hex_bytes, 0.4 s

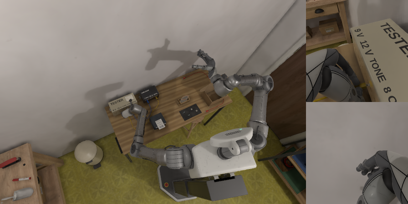R 295 785 668, -90 -12 42, 41 5 91, 104, tips 9 -10 133, 25 112 135, 7 113 135, -11 113 131. L -197 1485 605, 0 89 46, 85 -24 47, 0, tips 18 -40 122, 19 -60 122, 7 -48 68, -11 -46 60. Base. Camera 1521, 3 90 43, 100 -4 0

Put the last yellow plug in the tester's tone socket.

7FA80D80780080080000080080080080080080080080080080080080080E80080B800800800FFF7F38007F38017FE80D800800800800800800800800800
